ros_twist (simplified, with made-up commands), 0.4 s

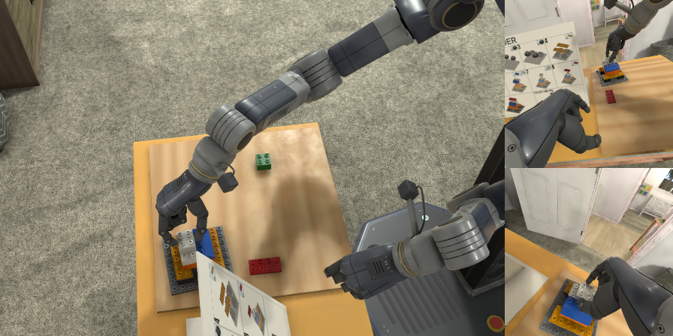R 682 -53 105, 4 33 -94, 99 -15 -1, 20, tips 17 23 124, 16 70 125, 6 45 63, -10 43 56, -22 42 51. L 431 119 119, 0 -42 -91, -100 0 0, 31, tips 15 -15 125, 15 -79 125, 6 -44 74, -10 -40 67, -21 -39 60. Base. Camera 769 516 1103, -21 -55 -81, -93 37 0

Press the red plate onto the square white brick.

right_twist: {linear: {x: 0.000, y: 0.000, z: 0.084}, angular: {x: 0.00, y: 0.00, z: 0.00}}
right_gripper: {position: 0.025}
right_thumb: {thumb_x: -0.003, thumb_y: -0.004, thumb_z: 0.000}
right_index: {index_x: -0.003, index_y: 0.009, index_z: 0.000}
right_middle: {middle_x: 0.000, middle_y: -0.005, middle_z: 0.018}
right_ring: {ring_x: 0.000, ring_y: -0.011, ring_z: 0.014}
right_little: {little_x: 0.001, little_y: -0.008, little_z: 0.010}
left_twist: {linear: {x: -0.001, y: 0.000, z: 0.001}, angular: {x: 0.00, y: 0.00, z: 0.00}}
left_gripper: {position: 0.030}
left_thumb: {thumb_x: 0.000, thumb_y: 0.000, thumb_z: 0.000}
left_index: {index_x: 0.000, index_y: 0.000, index_z: 0.000}
left_middle: {middle_x: 0.000, middle_y: 0.000, middle_z: 0.000}
left_ring: {ring_x: 0.000, ring_y: 0.000, ring_z: 0.000}
left_little: {little_x: 0.000, little_y: 0.000, little_z: 0.000}
cmd_vel: {linear: {x: 0.000, y: 0.000}, angular: {z: 0.000}}
